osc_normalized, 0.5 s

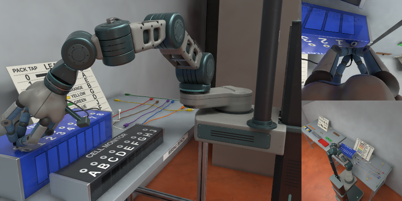R 427 650 131, 59 19 -79, 32 84 44, 7, tips 0 -9 156, 8 0 157, 0 17 155, -17 0 155. Base. Camera -119 1043 360, 45 -87 -23, -89 -46 -1

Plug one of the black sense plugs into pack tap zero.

[-0.001, 0.006, -0.042, -0.100, 0.295, -0.005, 1.00, 0.000, 0.000, 0.000, 0.000, 0.000, 0.000, 0.000, 0.000, 0.000, 0.000, 0.000, 0.000, 0.000, 0.000, 0.000]
